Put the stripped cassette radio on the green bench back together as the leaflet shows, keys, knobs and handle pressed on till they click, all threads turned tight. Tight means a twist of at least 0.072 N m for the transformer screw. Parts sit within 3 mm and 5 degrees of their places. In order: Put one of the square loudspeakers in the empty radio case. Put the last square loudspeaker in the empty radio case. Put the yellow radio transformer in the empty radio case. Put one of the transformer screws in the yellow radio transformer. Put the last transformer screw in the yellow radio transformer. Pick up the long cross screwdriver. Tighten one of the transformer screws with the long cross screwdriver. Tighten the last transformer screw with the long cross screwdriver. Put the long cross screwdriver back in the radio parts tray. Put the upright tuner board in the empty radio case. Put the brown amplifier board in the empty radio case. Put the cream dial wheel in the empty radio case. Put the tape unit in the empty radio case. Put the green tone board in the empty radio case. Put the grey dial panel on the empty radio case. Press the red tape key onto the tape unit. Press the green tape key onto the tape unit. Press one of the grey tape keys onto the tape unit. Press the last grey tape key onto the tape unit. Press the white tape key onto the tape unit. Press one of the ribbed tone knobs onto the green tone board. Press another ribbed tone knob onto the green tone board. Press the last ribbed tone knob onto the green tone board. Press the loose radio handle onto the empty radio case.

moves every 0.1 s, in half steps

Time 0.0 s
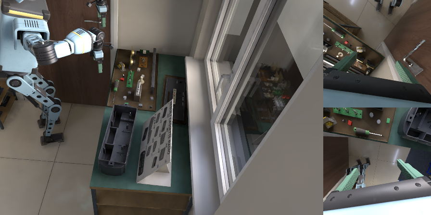C548 R442795581501600500538500407110e391733523 L432784681500600500462500593110e364710711

hold
B500499499
B501497498
B502493496
B502489493
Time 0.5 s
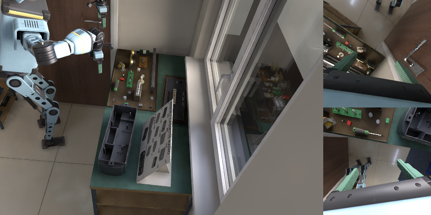C548 R442795580501600500537500407110e391733522 L433784680500600500463500593110e365710710

B503486491
B504482489
B505479487
B505477485
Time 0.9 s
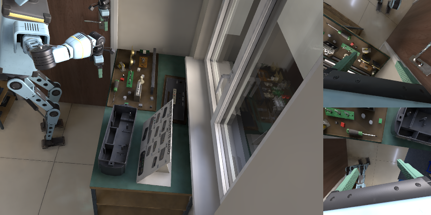C548 R445795569501600500534500406110e391733513 L439784669500600500466500594110e372710702

B505474483
B506471482
B507469481
B507467479
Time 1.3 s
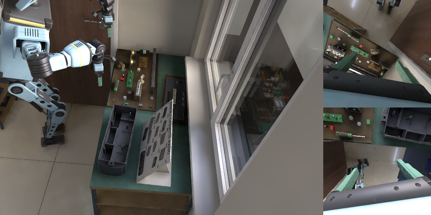C548 R447795552501600500529500404110e391733498 L447784652500600500471500596110e382710688

B507465478
B508464477
B508462476
B508461476
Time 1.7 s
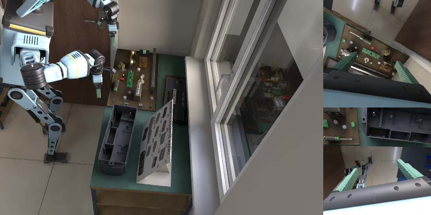C548 R450795529501600500522500402110e390733480 L456784629500600500478500597110e394710670

B508461476
B508461475
B508461475
B508462476
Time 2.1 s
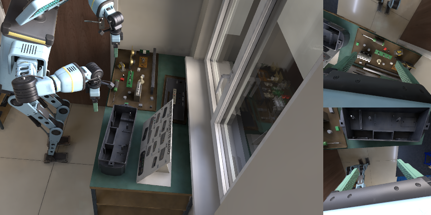C548 R450795504501600500515500401110e387733460 L464784604500600500485500599110e405710649

B508462476
B508463477
B507465478
B507467479
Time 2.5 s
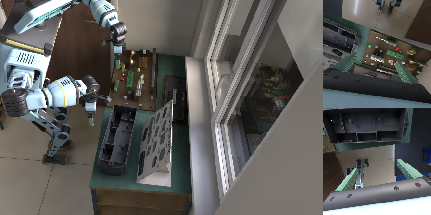C548 R449796481501600500508500400110e383733442 L470784580500600500492500600110e414710629

B507469480
B506471481
B505473483
B505476485
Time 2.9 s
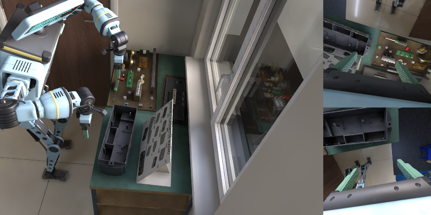C548 R448796465501600500503500400110e378733427 L474784562500600500497500600110e421710612

B505479486
B504482488
B503485491
B503489493
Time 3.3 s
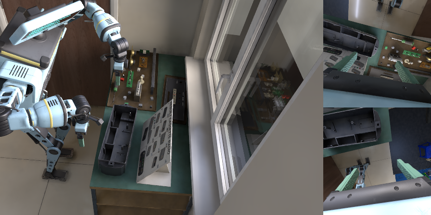C548 R445796451501600500498500400110e375733418 L475784547500600500501500600110e424710602

B502492495
hold
hold
hold
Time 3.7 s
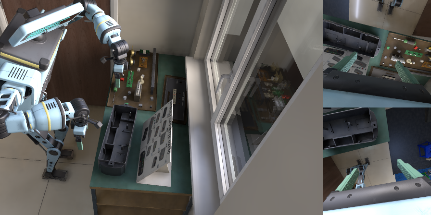C548 R445796448501600500497500400110e374733416 L476784544500600500502500600110e425710599

hold
hold
hold
R500504500 L500506500e507508507
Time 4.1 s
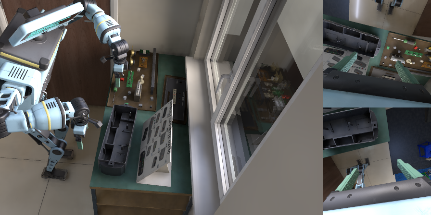C548 R445795449501600500498500400110e374733416 L476784544500600500502500600110e425710599

R500516500e504514498 L500520500500500503500e528532525
R500532500500500503500e507532498 L501536501e548558540
R501544501e507548495 L504546501e549574544
R501554501e505560494 L500554500e548584540
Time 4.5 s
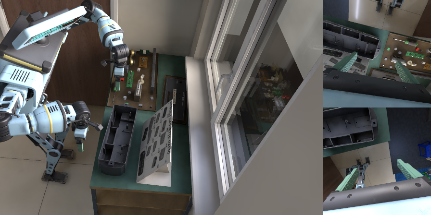C548 R445802449499600500497500400110e376739415 L476792544498600500502500600110e434721606

R500548500e503562494 L499548499500500500500e540580533
R499544499e503558494 L497544500e534574525
R500540500e501552496 L500540500e527566518
R500538500e501552496 L500538500e522562514
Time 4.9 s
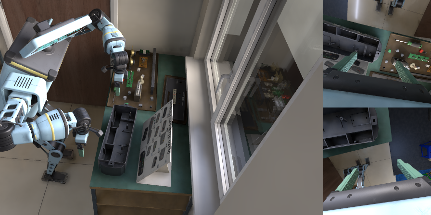C548 R445813449500600500497500400110e376752414 L476802544498600500502500600110e441738612

R500536500e501552496 L500536500e522562514
R500536500e501548496 L499534499e521562513
R500536500e500544497 L499534499e519560512
R500536500e500544497 L499536501e518560510
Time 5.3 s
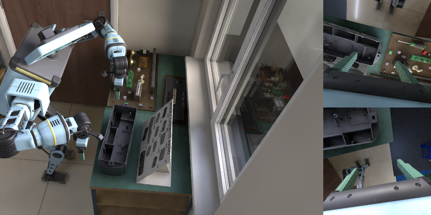C548 R445821449500600500497500400110e376763413 L476810544499600500502500600110e446751615

R500534500e500544497 L500536500e518564510
R499536501e500544497 L500536500e520570510
R500530500500500497500e499540499 L500528500501500499500e519568509
R500518500e497530500 L500516500e514558505
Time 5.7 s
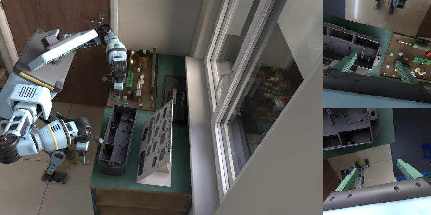C548 R445828449500600500497500400110e376773413 L476817544499600500502500600110e450766617

Le510536504
R500500500
hold
L500504500500500500500
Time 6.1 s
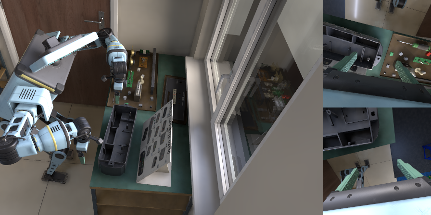C548 R445828449501600500497500400110e376774413 L476817544500600500502500600110e451769617

L500502500
hold
hold
R497500500
R494502500501502501500
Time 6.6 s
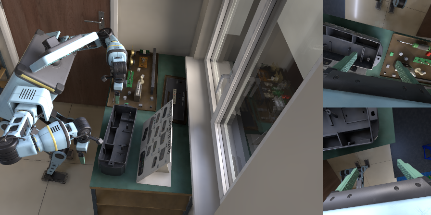C548 R445828449501600500497500400110e376774413 L476817544500600500502500600110e451769617

R493502499503504500500
R493502499503506500500e488512495
R492502500504506501500e490508496
R489502503504506501500 Le501506501
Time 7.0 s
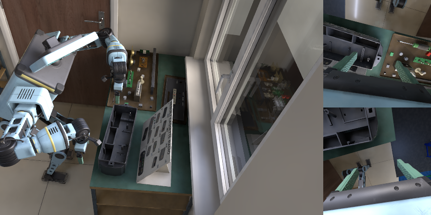C548 R443829449501600502493502400110e374777412 L476817544500600500502500600110e451769617

R489504503506506500500
R489506506506508500500
R489504506507508501500
R488504511507506501500e491522495
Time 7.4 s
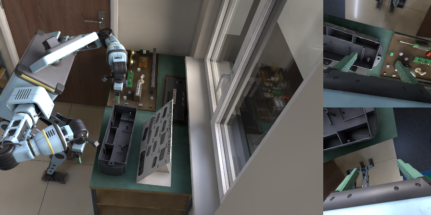C548 R440830450501600507488507401110e372782410 L476817544500600500502500600110e451770617

R490506515507506501500e497528495
R490506518507506501500e501532496
R493506520507504501500e504534496
R493504523507502501500e507536495
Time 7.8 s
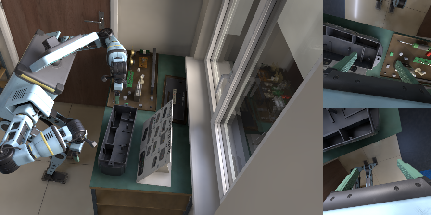C548 R438831453501599512484512402110e371789409 L476817544500600500502500600110e451770617

R493504526509500502500e514536496
R496502529
R496500531504500501500
R498500533504498501500
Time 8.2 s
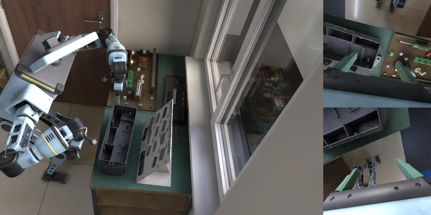C548 R437831460500599517483517403110e375796409 L476817544500600500502500600110e451770617

R498498533503496503500e530524503 Le499500499
R500496533501496501500e534518501
R499492534500494500500e539512505
R498492533497494500500e534510504
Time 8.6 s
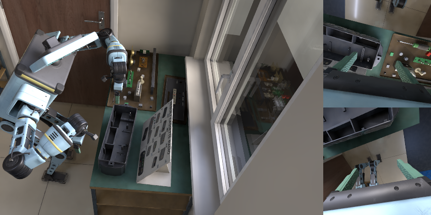C548 R437830467499598518486518403110e382800410 L476817544500600500502500600110e451770617

R499492528496494502500e539504505
R500492527494494500500e537500506
R500490524493492499500e533494505
R498488520493494499500e532494507
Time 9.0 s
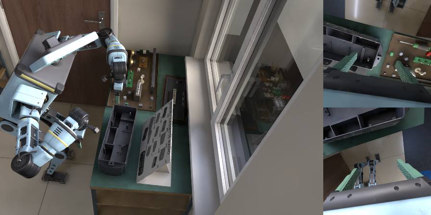C548 R437828473498599514491514401110e389800411 L476817544500600500502500600110e451769617

R497490519493494499500e530490508
R498490517493494499500e529490507
R499488513491496498500e524486506
R498490511491496498500e522486506
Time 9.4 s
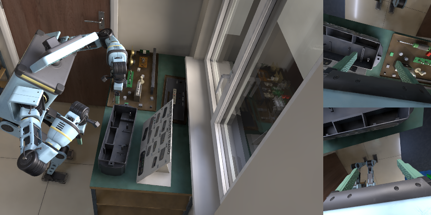C548 R436826476498600508495508400110e396798413 L476818544499600500502500600110e451770617

R498492509491496498500e519486506
R499494507493498499500e517484508
R499494504493498499500
R499494504
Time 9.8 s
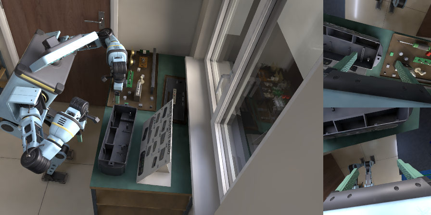C548 R436824478499600502497502400110e399795414 L476817544500600500502500600110e451770617

R500496503496500499500e509492502
Re506490503
R499498501
R499500501500498500500
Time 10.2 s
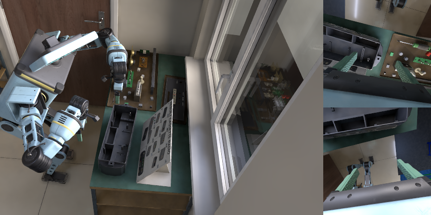C548 R436824479500600500497500400110e400793415 L476817544500600500502500600110e451770617

R500500500
hold
hold
R501500499503500500500 L501502520500488500500
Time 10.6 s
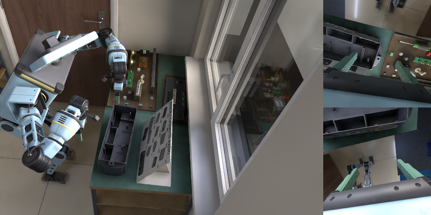C548 R436824479500600500498500400110e401793415 L476817545500600500501500600110e451770617

R503498500506498500500 L504506544500474500496
R504496501507498501500 L510510576500458500500
R506496500510496501500 L513512600500444500492
R506496500513494501500 L514514617500434500500
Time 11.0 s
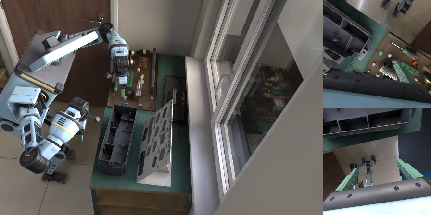C548 R437823478500600507501507400110e398794414 L478820563500600500466500594102e450770631

R506496500516494501500 L516514624500430500497
R510496498520494499500 L516514627500430500500
R513494498523492499500 L516516627501428501497e460506596
R511492499525490499500 L516516624501428501500e455502586
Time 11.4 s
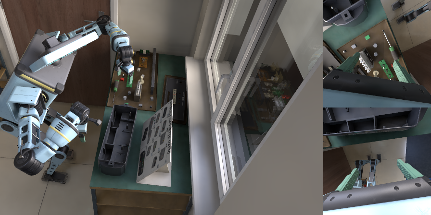C548 R439822478499598522507522403110e393795412 L481823590500600500422500563096e443772654

R513492498525490499500 L516514624500428500496
R513490498525490499500 L516512624500430500500
R513490498527490497500 L516516627501428501497
R513490498527492497500 L516516627501428501500
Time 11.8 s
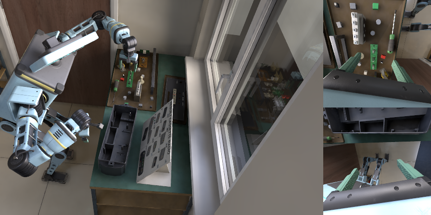C548 R442820477499591541515541410110e386796410 L485826617500600499401500514089e433775671

R514490496527492497500 L514516625503430500497e451514555
R513490498527492497500 L514516625503430500500e452512548
R513490498528492496500 L517514625500428500496e457516542
R513490498527492494500 L517516625500428500500e464518535
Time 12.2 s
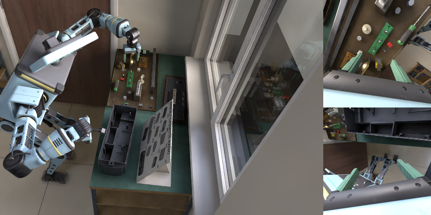C548 R445817477498581559521557421110e382797410 L488829645500600499408500460082e423779682

R514490496525492496500 L516516627501428501497e466518529
R514490496525492496500 L514516625503430500500e472514523
R514488496527492494500 L514514625501430499497
R512488495525494493500 L516516627501428499500
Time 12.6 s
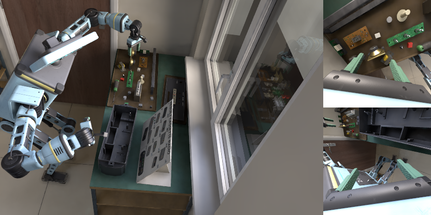C548 R448815476498568573529570435110e380797409 L492833672500600499442499419076e416782688

R511490497524494494500 L514516625501430501497
R510492498521496495500 L515514615501434501500
R508492497517496496500 L514512604501440499500
R507494495514498496500 L511510577501456499500
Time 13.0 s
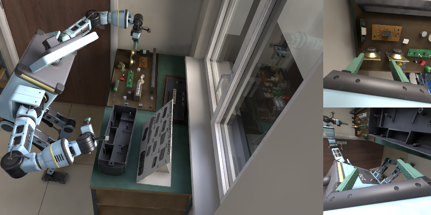C548 R450813475497557582533578447110e378798409 L494836696500600499486499401073e418785687

R504496498511498497500 L507512552501470499500
R504496498507498498500 L506518527503484500500
R504498498506498500500 L503522511
L503516503501500499500
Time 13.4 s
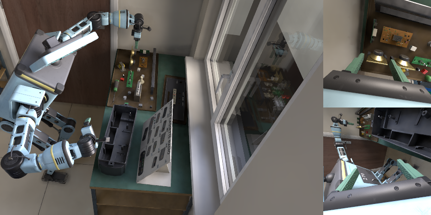C548 R450813475497553585535580452110e379798409 L495840702500600500497500400073e420787686

R500500500
L500500497500500500500
hold
hold
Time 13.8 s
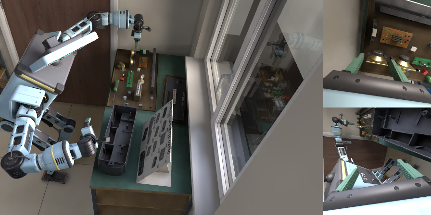C548 R450813475497553585535580452110e379798409 L495840701500600500497500400073e420787686

hold
L497508497500500500491
L493518493500498500482
L490528491e489502509
L490536491500498500500
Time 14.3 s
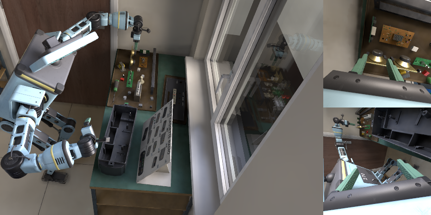C548 R450812475497553585535580452110e379798409 L494844700500600500498500400055e418788688

L493542493
L496546499
L500546500
L500544500
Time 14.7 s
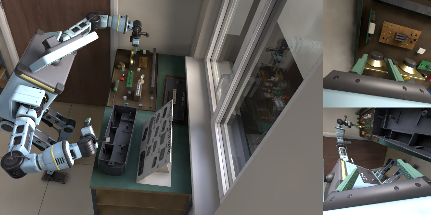C548 R450813475497553585535580452110e379798409 L493854699500600500499500400055e417791689

L500540500
L500532500
L500518500
hold
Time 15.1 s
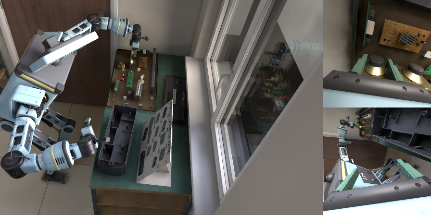C548 R450813475497553585535580452110e379798409 L493860699500600500499500400055e418793688

hold
L500500500500500500478
hold
hold
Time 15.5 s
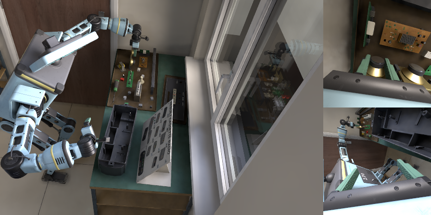C548 R450813475497553585535580452110e379798409 L493860700500600500499500400039e418793688

hold
hold
L499500499500500500492
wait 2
L499484499
L499464499
L499446499
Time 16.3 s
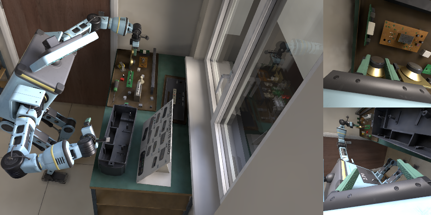C548 R451813475497553585535580452110e379798409 L493857700500600500499500400039e417792689

L498438496
L497438489
L493444481
L488456468
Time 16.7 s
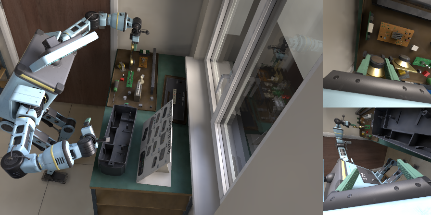C548 R450812475497553585535580452110e379798409 L493846698500600500498500400039e416788689

L482466451e478484510
L473478428499502501500e474486511
L465486407e477490511
L464488393499502501500
